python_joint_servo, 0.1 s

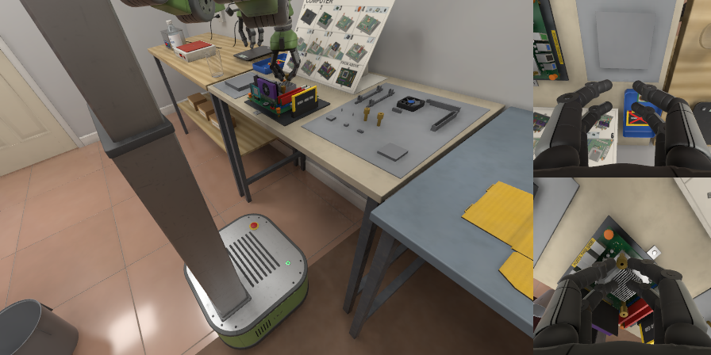R joints -45 14 42 39 142 116 -125, 437 162 872, 0 0 -100, 67 -74 0, 14, tips 19 -16 145, 18 15 146, -18 14 145, -18 -14 145. L joints 28 -10 65 56 124 142 4, 460 398 952, 0 0 -100, 4 100 0, 28, tips 18 22 146, 18 -22 147, -18 -23 147, -18 22 146. Torso joints 781. Base. Camera -132 -549 1193, 37 65 -66, 80 -59 -13
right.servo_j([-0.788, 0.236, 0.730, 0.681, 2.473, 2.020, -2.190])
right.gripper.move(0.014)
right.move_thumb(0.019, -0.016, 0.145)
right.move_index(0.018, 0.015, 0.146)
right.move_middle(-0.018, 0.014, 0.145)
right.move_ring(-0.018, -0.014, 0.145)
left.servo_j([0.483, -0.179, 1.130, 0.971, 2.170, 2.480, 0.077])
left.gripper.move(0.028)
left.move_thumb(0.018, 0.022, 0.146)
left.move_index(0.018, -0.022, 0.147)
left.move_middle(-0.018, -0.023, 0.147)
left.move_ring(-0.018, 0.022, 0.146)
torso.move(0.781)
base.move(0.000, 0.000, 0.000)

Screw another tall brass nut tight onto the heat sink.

right.servo_j([-0.784, 0.238, 0.738, 0.663, 2.476, 2.015, -2.304])
right.gripper.move(0.013)
right.move_thumb(0.019, -0.013, 0.146)
right.move_index(0.018, 0.017, 0.146)
right.move_middle(-0.018, 0.012, 0.146)
right.move_ring(-0.018, -0.012, 0.146)
left.move_index(0.018, -0.021, 0.147)
left.move_ring(-0.018, 0.023, 0.146)
